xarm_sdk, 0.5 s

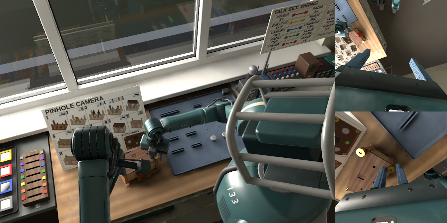R 429 -236 100, 0 0 -100, -100 -5 0, 27. L 390 146 566, 0 0 -100, 0 100 0, 110. Base. Camera 171 393 1226, 19 -60 -77, -96 -28 -2
right.set_servo_cartesian([429.0, -236.1, 100.0, -179.7, -0.2, -87.3])
right.set_gripper_position(207)
left.set_servo_cartesian([390.3, 146.5, 566.4, -180.0, 0.1, -179.9])
left.set_gripper_position(850)
base.move(0.0, 0.0, 0.0)

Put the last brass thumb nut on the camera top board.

right.set_servo_cartesian([425.4, -251.9, 115.7, -179.8, -0.2, -84.3])
right.set_gripper_position(238)
left.set_servo_cartesian([390.3, 146.5, 566.2, -180.0, 0.1, -179.9])
base.move(0.2, 0.0, 0.0)
